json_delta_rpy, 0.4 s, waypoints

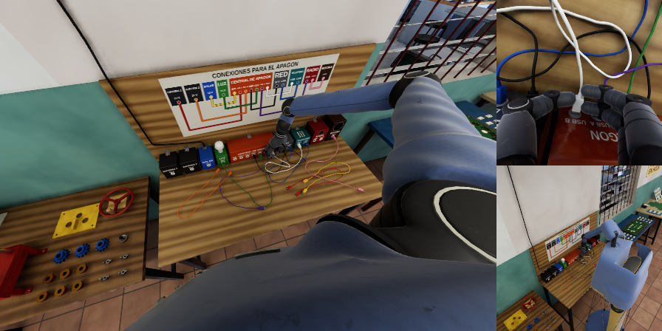R 722 -425 38, 5 9 -99, -12 99 8, 7, tips 0 -17 159, 15 12 159, -15 14 161. Base. Head -20 54. Camera 125 -34 884, 55 -20 -81, -34 -94 0

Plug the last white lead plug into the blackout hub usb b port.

{"arm": {"position": {"x": 11.4, "y": -0.3, "z": -0.4}, "rotation": {"roll": -0.1, "pitch": -0.1, "yaw": 0.0}, "grip": 0.00, "thumb": {"thumb_x": 0.0, "thumb_y": 11.1, "thumb_z": -6.0}, "index": {"index_x": 0.0, "index_y": -6.1, "index_z": -3.0}, "middle": {"middle_x": 0.0, "middle_y": -11.5, "middle_z": -5.0}}}
